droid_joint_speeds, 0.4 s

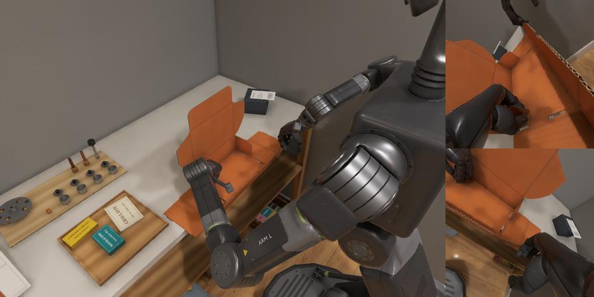R joints 52 56 -83 130 29 -80 81, 336 -190 892, -14 0 -99, 99 -5 -14, 44, tips 15 14 124, 19 70 124, 4 77 125, -12 80 122, -28 82 109. L joints 27 25 -35 87 57 -58 -56, 491 99 839, 29 -1 -96, -24 97 -8, 0, tips 18 -38 124, 23 -50 125, 5 -49 124, -12 -48 121, -27 -50 108. Torso joints 381. Base. Camera -69 613 1639, 53 -56 -64, -75 -66 -5

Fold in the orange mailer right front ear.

[0.01, -0.20, 0.07, -0.14, -0.05, -0.21, 0.21, 0.37, 0.000, -0.008, 0.000, 0.003, 0.026, -0.003, 0.000, 0.011, 0.000, 0.000, 0.013, 0.000, 0.000, 0.008, 0.000, -0.01, 0.01, 0.00, 0.02, -0.01, 0.00, 0.01, 1.00, 0.000, 0.000, 0.000, 0.000, 0.000, 0.000, 0.000, 0.000, 0.000, 0.000, 0.000, 0.000, 0.000, 0.000, 0.000, 0.000, 0.000, 0.000, 0.003]
